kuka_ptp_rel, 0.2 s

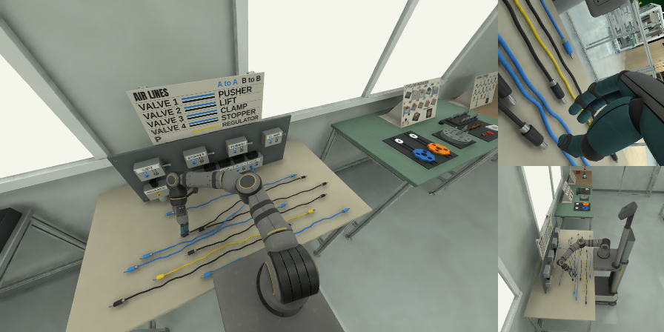R joints 10 90 78 66 -41 93 -135, 396 266 70, -11 31 -94, -99 -4 10, 23, tips 13 21 104, 20 57 105, 6 57 105. Torso joints 586. Base. Camera 14 127 760, 64 -28 -72, -40 -92 0

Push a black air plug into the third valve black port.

PTP_REL {A1 -0.89, A2 1.09, A3 -0.91, A4 -1.74, A5 -0.41, A6 -0.36, A7 -1.32}
GRIP(23.0)
